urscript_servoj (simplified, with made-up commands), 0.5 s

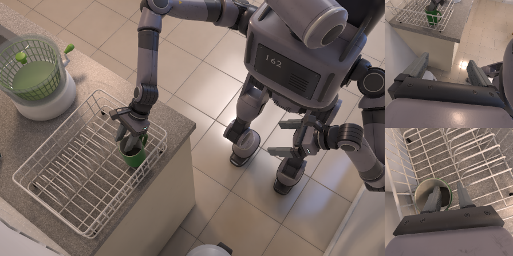R joints -57 141 44 88 -99 47 65, 619 -319 102, 59 -12 -80, -21 -98 0, 40. L joints 51 36 -16 128 -89 89 -11, 375 106 228, 24 -80 -56, -97 -19 -14, 94. Torso joints 376. Camera 921 230 1299, -35 -29 -89, -59 81 -3
right: servoj([-1.0021, 2.4522, 0.7669, 1.5403, -1.7239, 0.8190, 1.1397])
right: rq_move(146)
left: servoj([0.8924, 0.6207, -0.2839, 2.2351, -1.5472, 1.5577, -0.1956])
left: rq_move(0)
set_torso([0.376])

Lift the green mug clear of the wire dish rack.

right: servoj([-1.0025, 2.4510, 0.7663, 1.5407, -1.7243, 0.8180, 1.1393])
right: rq_move(241)
left: servoj([0.8931, 0.6202, -0.2849, 2.2345, -1.5476, 1.5578, -0.1952])
